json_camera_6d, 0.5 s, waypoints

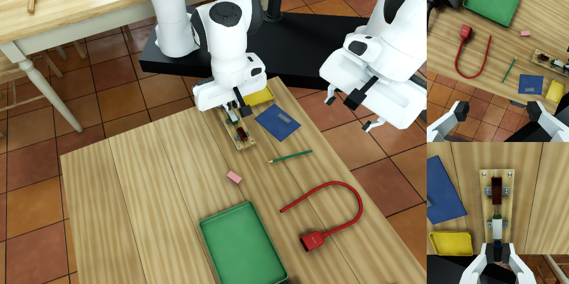R 52 -106 821, 10 58 81, -92 36 -15, 10. L 290 -64 611, -30 68 67, -70 -63 33, 80. Camera 737, -6 -51 -86
{"right": {"position": [0.052, -0.106, 0.821], "rotation": [0.373, 0.731, -0.571, -0.923, 0.356, -0.147], "gripper": 0.010}, "left": {"position": [0.290, -0.064, 0.611], "rotation": [-0.649, 0.370, -0.665, -0.701, -0.632, 0.332], "gripper": 0.080}}

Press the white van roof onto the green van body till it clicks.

{"right": {"position": [0.044, -0.137, 0.797], "rotation": [0.325, 0.540, -0.776, -0.921, 0.368, -0.130], "gripper": 0.080}, "left": {"position": [0.290, -0.065, 0.611], "rotation": [-0.649, 0.369, -0.665, -0.700, -0.631, 0.333], "gripper": 0.080}}
